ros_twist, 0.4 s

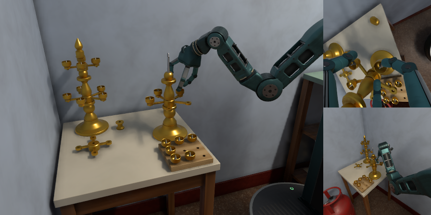R 543 -278 919, 27 -25 -93, -53 77 -36, 66, tips 0 -56 152, 17 10 152, -42 24 153. Base. Camera 890 656 1252, -25 -88 -41, -96 28 -3

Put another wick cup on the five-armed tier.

twist: {linear: {x: -0.040, y: 0.135, z: 0.007}, angular: {x: 0.15, y: 0.27, z: -0.34}}
gripper: {position: 0.066}
thumb: {thumb_x: 0.000, thumb_y: 0.000, thumb_z: 0.000}
index: {index_x: 0.000, index_y: 0.000, index_z: 0.000}
middle: {middle_x: 0.000, middle_y: 0.000, middle_z: 0.000}
cmd_vel: {linear: {x: 0.000, y: 0.000}, angular: {z: 0.000}}
